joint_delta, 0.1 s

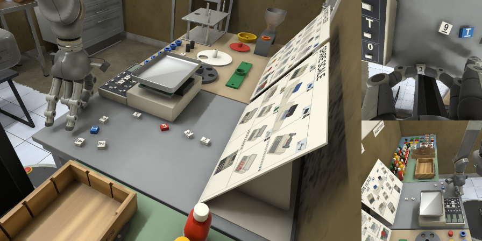R joints -60 22 -17 142 10 21 96, 302 218 18, 1 -4 -100, 31 -95 4, 14, tips 0 -22 158, 30 114 166, 0 16 161, -30 114 165. Torso joints 768. Camera 847 -178 470, -35 69 -63, 86 50 7

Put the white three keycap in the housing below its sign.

R450473466480463558538486t500501499i500504497m500498498r500500500
